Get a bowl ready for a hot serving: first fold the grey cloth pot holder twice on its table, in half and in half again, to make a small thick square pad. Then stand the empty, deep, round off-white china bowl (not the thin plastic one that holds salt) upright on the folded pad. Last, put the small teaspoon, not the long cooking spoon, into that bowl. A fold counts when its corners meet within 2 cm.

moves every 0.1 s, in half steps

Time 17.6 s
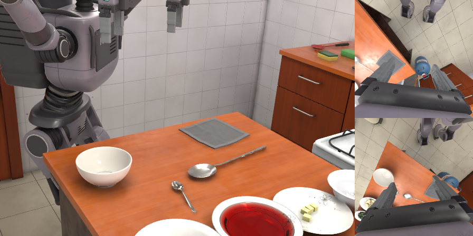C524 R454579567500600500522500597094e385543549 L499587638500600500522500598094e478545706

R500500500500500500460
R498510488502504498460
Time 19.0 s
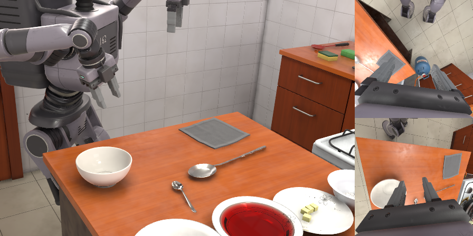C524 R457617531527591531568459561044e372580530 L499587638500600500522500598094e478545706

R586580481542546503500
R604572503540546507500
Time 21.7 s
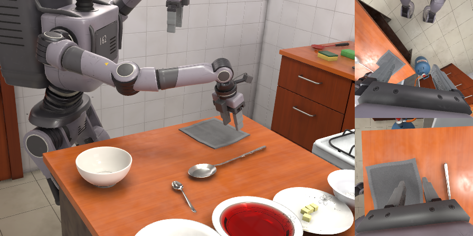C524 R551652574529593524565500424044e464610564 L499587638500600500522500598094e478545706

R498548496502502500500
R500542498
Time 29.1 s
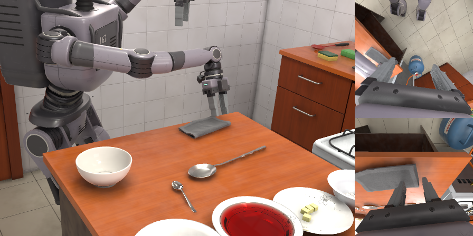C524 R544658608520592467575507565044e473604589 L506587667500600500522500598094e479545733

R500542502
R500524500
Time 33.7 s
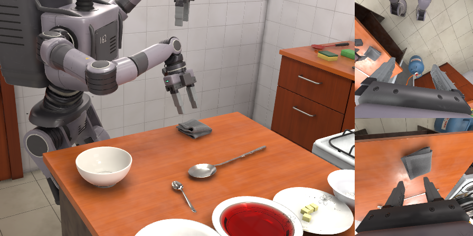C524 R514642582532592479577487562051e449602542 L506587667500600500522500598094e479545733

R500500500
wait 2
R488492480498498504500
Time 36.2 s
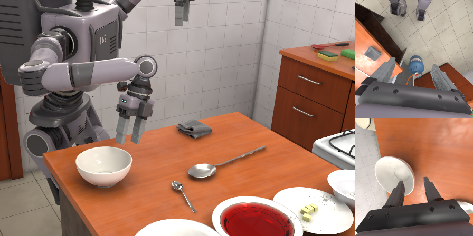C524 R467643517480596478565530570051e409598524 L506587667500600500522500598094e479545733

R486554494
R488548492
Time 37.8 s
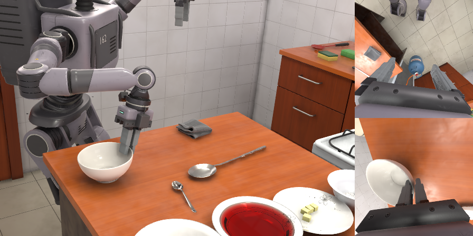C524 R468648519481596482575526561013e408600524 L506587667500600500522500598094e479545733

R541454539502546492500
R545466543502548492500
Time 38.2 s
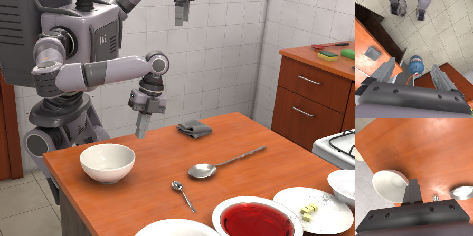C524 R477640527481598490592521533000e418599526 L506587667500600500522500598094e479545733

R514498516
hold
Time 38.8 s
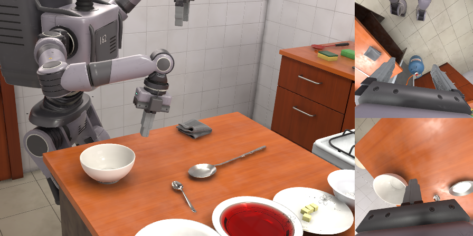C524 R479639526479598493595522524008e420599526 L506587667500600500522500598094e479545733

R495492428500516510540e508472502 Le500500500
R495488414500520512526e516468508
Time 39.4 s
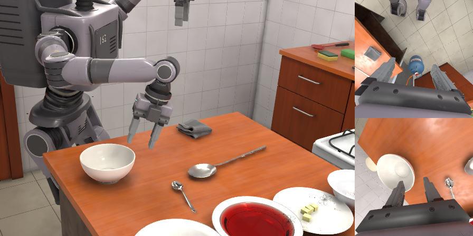C524 R477637508471596497595529511050e425593528 L506587667500600500522500598094e479545733

hold
R502500500500500500500
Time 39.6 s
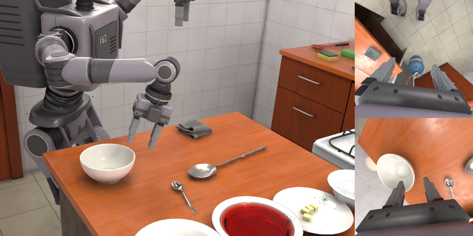C524 R477637509471596496595529511050e425593528 L506587667500600500522500598094e479545733

R500500500
R500504502
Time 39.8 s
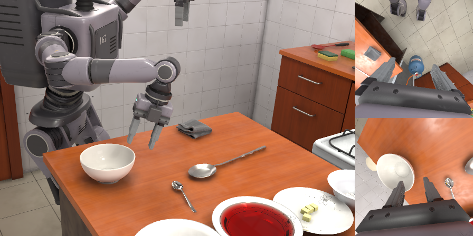C524 R477637509471596496595529511050e425593528 L506587667500600500522500598094e479545733

R494518508
R488536512
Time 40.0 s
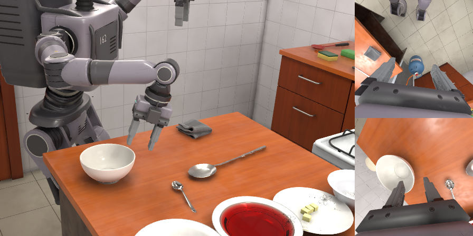C524 R476640510471596496595529511050e424594528 L506587667500600500522500598094e479545733

R484550508
R484556506
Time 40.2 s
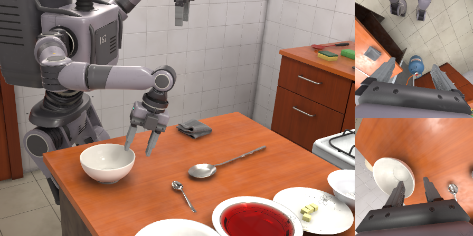C524 R475645510471596496595530511050e422595527 L506587667500600500522500598094e479545733

R484550502
R488538500502500500460
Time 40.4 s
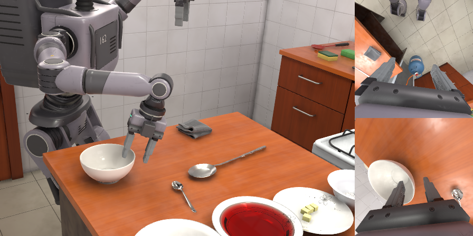C524 R473650510471596496595530511050e420597526 L506587667500600500522500598094e479545733

R494522498502500500460
R498510500500500500460
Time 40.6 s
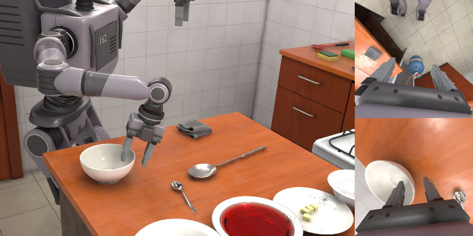C524 R473652510471596497595529511049e419598526 L506587667500600500522500598094e479545733

hold
R500500500500500500464
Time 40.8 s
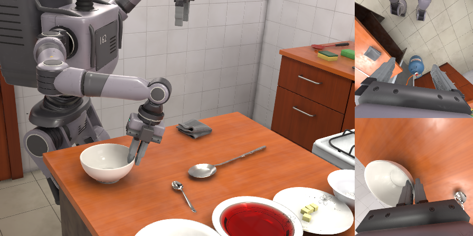C524 R473652510471596496595530511011e419598526 L506587667500600500522500598094e479545733

hold
hold
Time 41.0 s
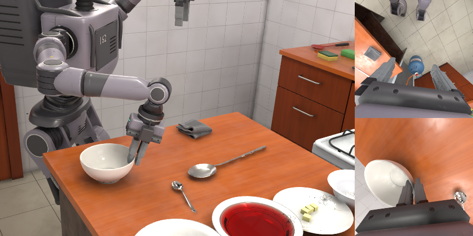C524 R473652510471596497595529511011e419598526 L506587667500600500522500598094e479545733

hold
hold
hold
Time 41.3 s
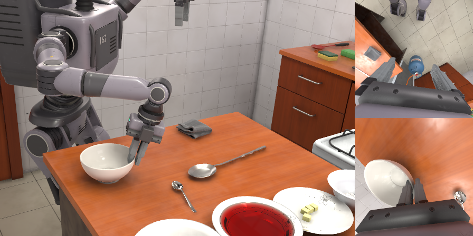C524 R473652510471596497595529511011e419598526 L506587667500600500522500598094e479545733

R508486512500508498500
R518468524498518496500
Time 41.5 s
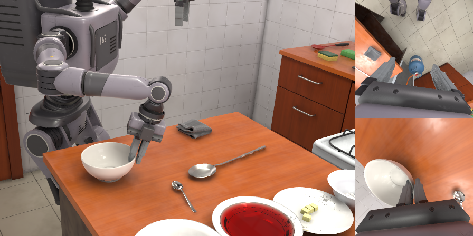C524 R474651512472596498596528508011e419598526 L506587667500600500522500598094e479545733

R533448538498528496500
R543438551498536496500
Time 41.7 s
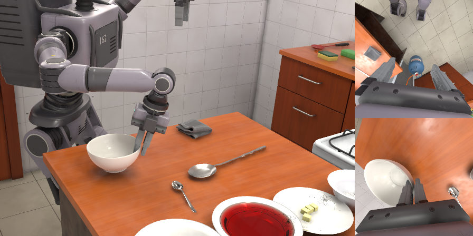C524 R478645516473596501596527497011e421597526 L506587667500600500522500598094e479545733

R553448567498542496500
R561466577498544496500e550486521
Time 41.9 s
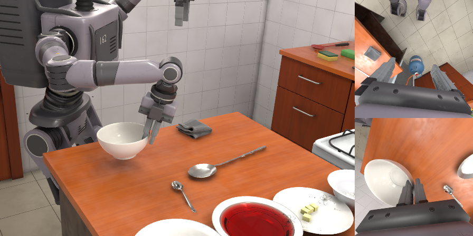C524 R484640523475597504595525481011e426595528 L506587667500600500522500598094e479545733

R567484581500544498500e554482527
R571494585500544498500e562482533
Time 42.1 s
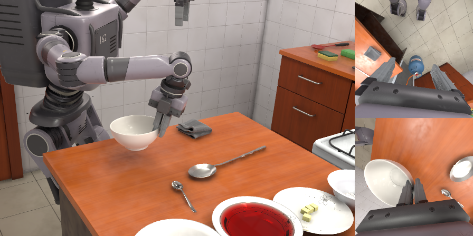C524 R491639532477597508591524466011e431594531 L506587667500600500522500598094e479545733

R571498585500544498500e560490535
R569498585500542500500
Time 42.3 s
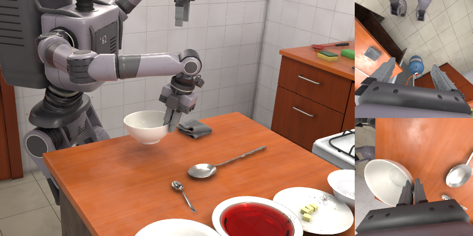C524 R499639541479597512584524452011e438593534 L506587667500600500522500598094e479546733

R569498585502542500500
R569500587502544500500
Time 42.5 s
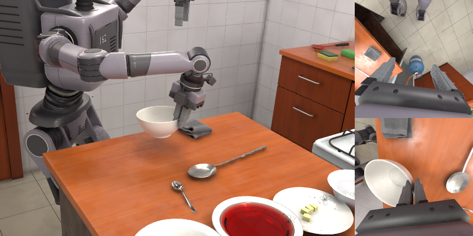C524 R506639550481597515576524440011e444592539 L506587667500600500522500598094e479545733

R571496587504544502500
R569494585504542502500
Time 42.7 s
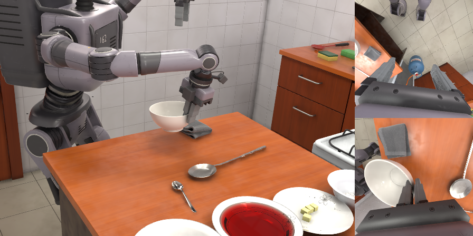C524 R514639559483597520565526428011e451593544 L506587667500600500522500598094e479545733

R565494581504540502500
R559494573504536504500
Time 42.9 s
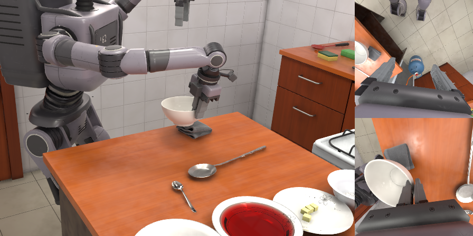C524 R521639567485596523554527420011e457593551 L506587667500600500522500598094e479545733

R545496555504528504500
R529496538502518502500
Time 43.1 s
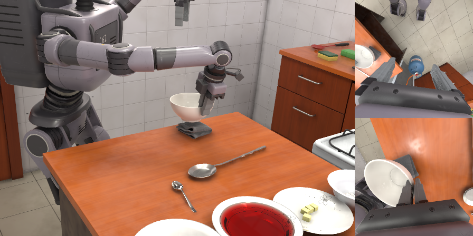C524 R526638572486596525545529416011e461592557 L506587667500600500522500598094e479545733

R512496516500510500500
R504496506
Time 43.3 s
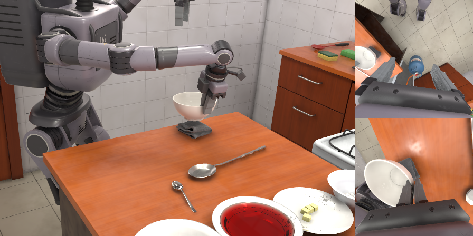C524 R527638573487596525543528414011e463592559 L506587667500600500522500598094e479545733

R500498500502500502500
hold
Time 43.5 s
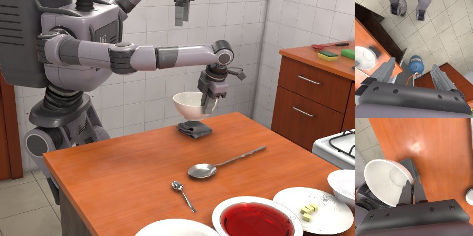C524 R527638573487596525543529414011e463592560 L506587667500600500522500598094e479545733

hold
R498498500502500500500
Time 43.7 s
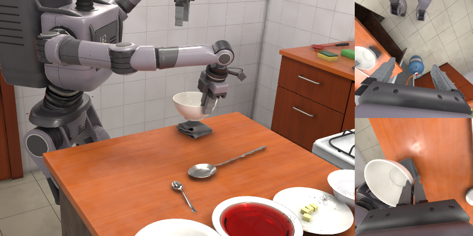C524 R527638573486596525543529414011e463592560 L506587667500600500522500598094e479545733

hold
R498506500
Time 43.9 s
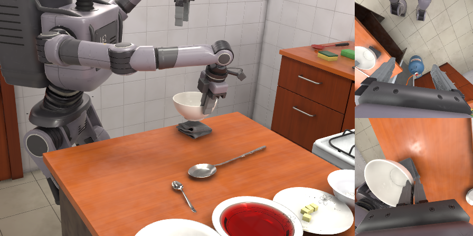C524 R527638573487596526543529414011e463592560 L506587667500600500522500598094e479545733

R498520500504500500500
R498530500
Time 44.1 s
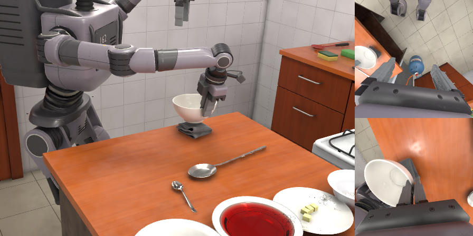C524 R527641573487596526543529415011e462593559 L506587667500600500522500598094e479545733

R498530500
R498526500
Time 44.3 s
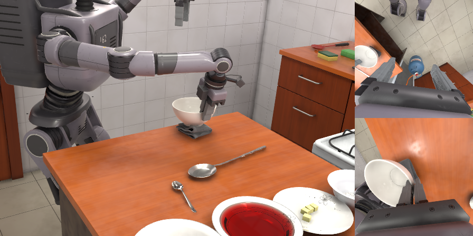C524 R526645573487596527543530415011e462595558 L506587667500600500522500598094e479545733

R500522500
R500516500500500500529
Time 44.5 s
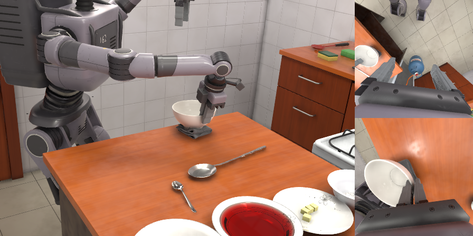C524 R527647573487596526543529415011e462597558 L506587667500600500522500598094e479545733

hold
hold
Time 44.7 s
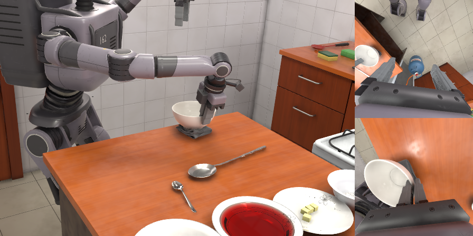C524 R527647573487596526543529415011e462597558 L506587667500600500522500598094e479545733

hold
hold
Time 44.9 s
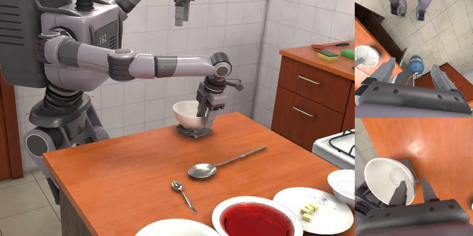C524 R526647573487596526543529415040e462597558 L506587667500600500522500598094e479545733

hold
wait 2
R504476494
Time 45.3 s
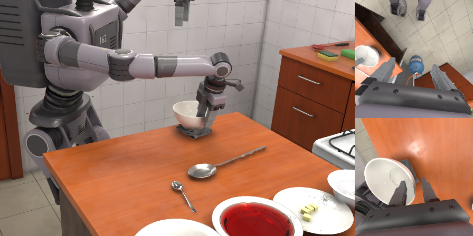C524 R526647573487596526543529415040e462597558 L506587667500600500522500598094e479545733

R506454486
R506442470496506500500
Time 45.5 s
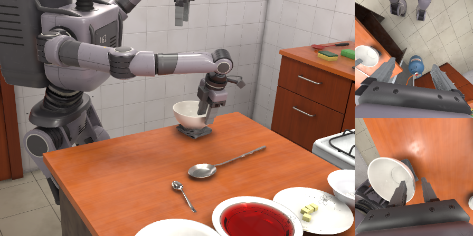C524 R527643572487596527543530415040e463595559 L506587667500600500522500598094e479545733

R501450450490516502500
R491470416484536502500
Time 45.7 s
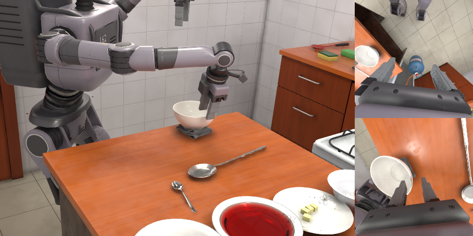C524 R527637567488596524539527412040e463591560 L506587667500600500522500598094e479545733

R480492386478554502496
R474502368474564500500
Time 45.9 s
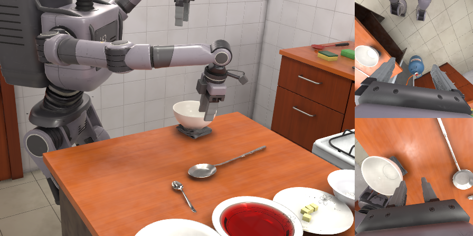C524 R525636556491598519521521404040e460590555 L506587667500600500522500598094e479545733

R474504368474566498500
R474500368474566496500
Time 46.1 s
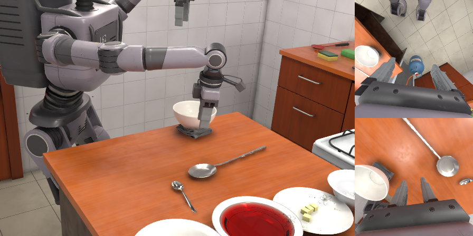C524 R522637542494599512497512401036e456590550 L506587667500600500522500598094e479545733

R474500368476566494500
R476500368478568490500
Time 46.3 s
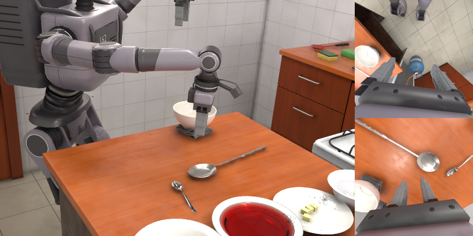C524 R519637528498600504473503404036e452589546 L506587667500600500522500598094e479545733

R474502366478568488500
R474504370480566484500
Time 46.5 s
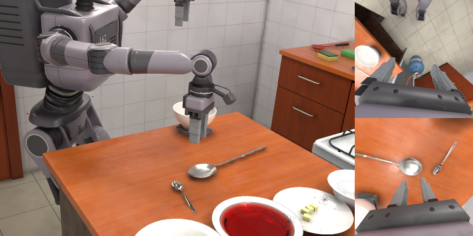C524 R516637514501600496450497413036e450589544 L506587667500600500522500598094e479545733

R476510374482564482500
R478534386484564482500
